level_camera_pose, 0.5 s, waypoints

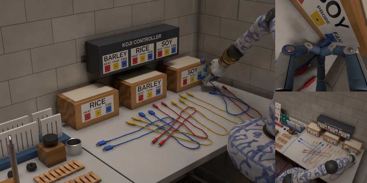R 321 703 1843, -43 73 54, 51 -29 81, 0, tips 0 -9 133, 5 3 131, -8 5 133. Base. Camera 1548, -1 38 92, 100 1 0
R580676711457573554551471581000t500500500i500500500m500500500 B500500500

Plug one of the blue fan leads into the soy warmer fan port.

R581676710457573553551471581000t500508495i493496495m511494492
